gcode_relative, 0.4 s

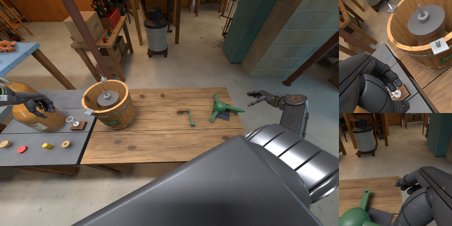R 310 -662 172, 49 49 -72, 70 -71 0, 81, tips 13 -10 103, 18 87 105, 4 89 105, -11 90 102, -23 87 86. L 561 298 313, -22 8 -97, -88 42 23, 23, tips 13 -21 105, 18 -56 106, 4 -57 106, -11 -57 103, -23 -59 92. Base. Camera 116 -32 691, 50 -24 -83, -44 -90 0

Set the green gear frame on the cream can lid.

T1 G91 G1 X7.1 Y7.3 Z-42.7 A0.0 B0.0 C0.0 S63.4
T1 M100 (thumb) 0.1 12.3 1.4
T1 M100 (index) -0.1 -12.9 1.4
T1 M100 (middle) 0.0 -9.7 0.0
T1 M100 (ring) 0.0 -11.5 0.1
T1 M100 (little) 0.3 -8.1 4.5
